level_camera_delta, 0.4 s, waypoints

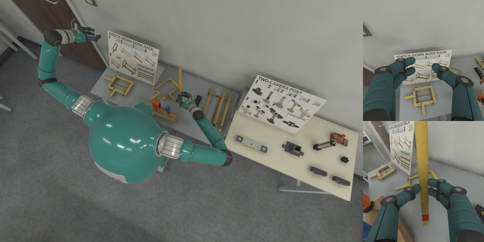R 6 1141 593, -47 38 80, 88 18 43, 11, tips 0 -13 144, 12 15 146, -12 15 146. L -479 803 799, 47 57 67, 82 0 -57, 33, tips 0 26 145, 12 -24 147, -12 -24 147. Base. Camera 1295, 1 94 33, 100 -1 0

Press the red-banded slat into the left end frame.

R468487625547477508489t500530481i500473487m500473487 L500500500500500500501t500500500i500500500m500500500 B500500500
